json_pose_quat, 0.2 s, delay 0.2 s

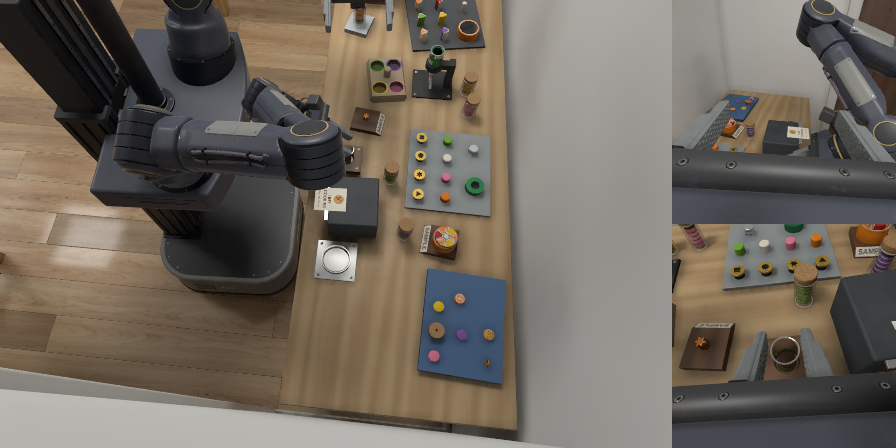R 419 -61 81, 79 -7 -60, -9 -100 0, 34. L 437 76 308, 6 -100 -7, -100 -6 -2, 110. Base. Camera 447 -652 1033, -4 38 -92, 100 6 -2
{"right": {"position": [0.419, -0.061, 0.081], "rotation": [0.021, 0.895, -0.040, 0.445], "gripper": 0.034}, "left": {"position": [0.437, 0.076, 0.308], "rotation": [0.463, 0.527, -0.507, 0.501], "gripper": 0.110}, "base": [0.000, 0.000, 0.000]}

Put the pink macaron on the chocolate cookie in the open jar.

{"right": {"position": [0.475, -0.091, 0.112], "rotation": [0.039, 0.892, -0.078, 0.443]}}
